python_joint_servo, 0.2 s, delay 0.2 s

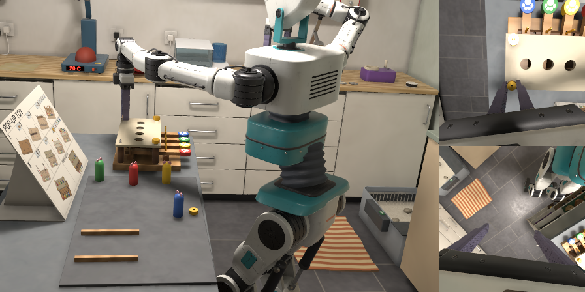R joints -9 117 35 108 -56 102 -148, 346 -371 312, 0 0 -100, 0 100 0, 128. L joints 91 11 -88 37 -91 93 -99, 636 169 110, 0 0 -100, -82 57 0, 25. Torso joints 344. Base. Camera -763 1410 693, 57 -75 -35, -78 -63 7
right.servo_j([-0.160, 2.047, 0.603, 1.879, -0.982, 1.785, -2.584])
right.gripper.move(0.128)
left.servo_j([1.593, 0.190, -1.533, 0.639, -1.594, 1.616, -1.729])
left.gripper.move(0.025)
torso.move(0.344)
base.move(0.000, 0.000, 0.000)

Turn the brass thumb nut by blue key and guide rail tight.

right.servo_j([-0.161, 2.046, 0.603, 1.878, -0.983, 1.785, -2.585])
left.servo_j([1.593, 0.179, -1.539, 0.628, -1.591, 1.615, -2.695])
left.gripper.move(0.000)
